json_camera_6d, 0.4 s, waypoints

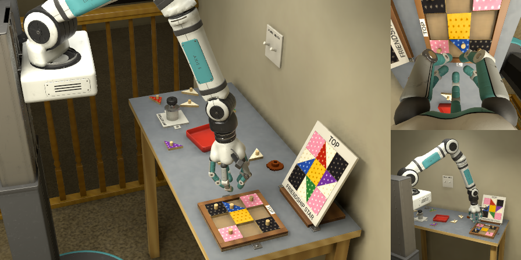R 108 153 1601, 16 87 47, -79 -18 59, 34, tips 0 -25 146, 24 -8 146, 15 20 146, -15 20 146, -24 -8 146. Base. Camera 1060, 0 -85 -53
{"arm": {"position": [0.108, 0.153, 1.601], "rotation": [-0.596, 0.465, -0.654, -0.787, -0.180, 0.590], "gripper": 0.034, "thumb": [0.000, -0.025, 0.146], "index": [0.024, -0.008, 0.146], "middle": [0.015, 0.020, 0.146], "ring": [-0.015, 0.020, 0.146], "little": [-0.024, -0.008, 0.146]}, "base": [0.000, 0.000, 0.000]}

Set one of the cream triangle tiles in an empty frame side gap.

{"arm": {"position": [0.100, 0.066, 1.720], "rotation": [-0.322, 0.573, -0.753, -0.892, 0.084, 0.445], "gripper": 0.035, "thumb": [0.000, -0.026, 0.146], "index": [0.024, -0.008, 0.146], "middle": [0.014, 0.020, 0.147], "ring": [-0.015, 0.021, 0.147], "little": [-0.023, -0.008, 0.147]}, "base": [0.000, 0.000, 0.000]}
